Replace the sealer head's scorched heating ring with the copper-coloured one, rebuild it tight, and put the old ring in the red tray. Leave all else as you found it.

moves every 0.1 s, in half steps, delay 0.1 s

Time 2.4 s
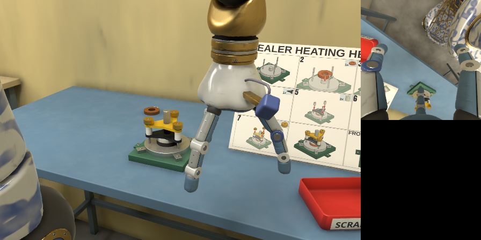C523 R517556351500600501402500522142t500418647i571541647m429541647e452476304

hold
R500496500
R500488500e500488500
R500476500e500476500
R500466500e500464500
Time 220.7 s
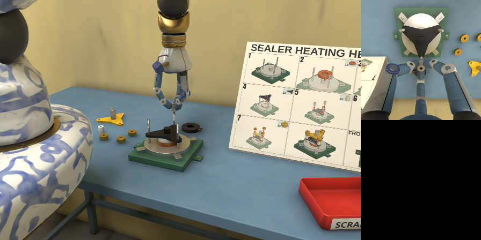C523 R496567442500600500439500580010t500487646i512507646m488507646e481449384

R500508500
R500508500
R500506500t500508496i490493494m510495495
R500502500500498500500
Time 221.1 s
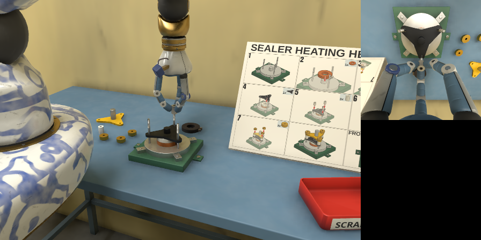C523 R496569442500600500440500580010t500487646i512507646m489507646e482450385

hold
hold
R500512500
R500526500
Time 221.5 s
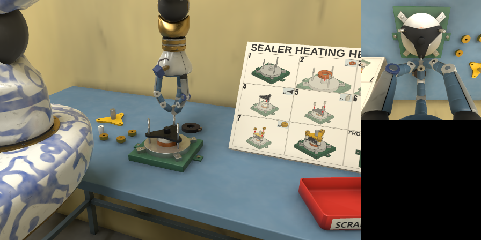C523 R496570442500600500439500579010t500487646i512507646m489507646e482451385

R500534500
R500536500
R500528500
R499518502t500506497i492495496m507495496
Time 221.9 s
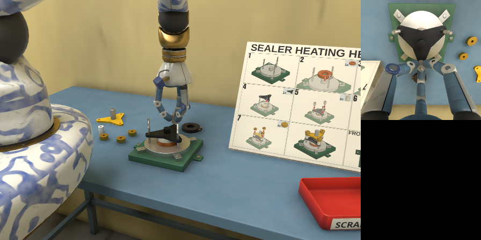C523 R496577442500600500439500579010t500487646i512507646m489507646e485454388

R498508499t500502499i497498499m502498499
Rt500499500i500501500m499500500
Rt500499500i501501500m499501500
Rt500498500i502501500m499501500
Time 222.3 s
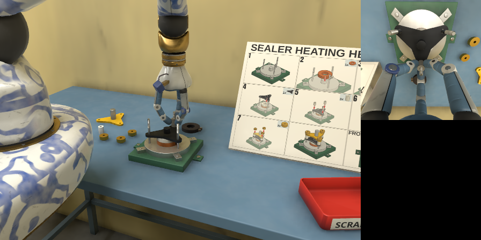C523 R496578442500600500439500579014t500485646i513508646m487508646e485454389

Rm499501500
hold
Rt500499500
Rt500499500m499501500
Rt500499500i501500500
Rt500499500m499500500
Rm499500500
hold
R500498500
R500480500
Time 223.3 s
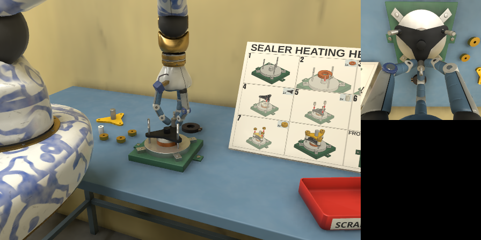C523 R496578442500600500439500579018t500483646i515508646m485509646e485454389

R500460500
R495444502
R486442507
R467464514
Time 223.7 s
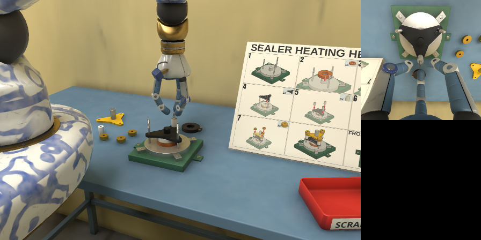C523 R495569442501600500439500579018t500483646i515508646m485509646e482450386

R447492520499500502500
R423518529e487500538
R405532536e488506556
R394540539e482510569
